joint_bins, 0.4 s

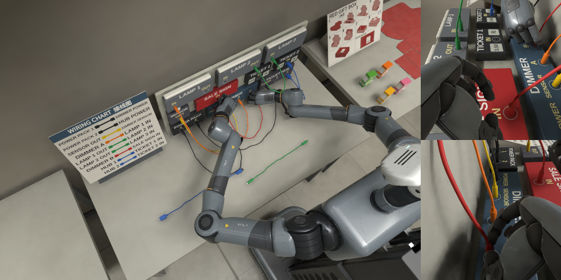R joints 45 41 -68 70 13 6 -4, 734 -94 42, 79 7 -61, 9 97 23, 0, tips 17 33 107, 25 55 109, 6 44 64, -13 42 57. L joints 40 54 -49 103 40 -21 -29, 703 114 187, 80 -1 -60, -14 97 -22, 8, tips 17 -29 107, 25 -64 109, 6 -44 75, -13 -40 66. Torso joints 642. Base. Camera 122 504 1279, 37 -22 -90, -50 -86 0

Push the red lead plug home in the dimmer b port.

128 128 128 128 128 127 128 0 128 128 128 128 128 128 128 128 128 128 128 128 128 128 128 128 128 128 128 21 128 128 128 128 128 128 128 128 128 128 128 128 128 128 128 128
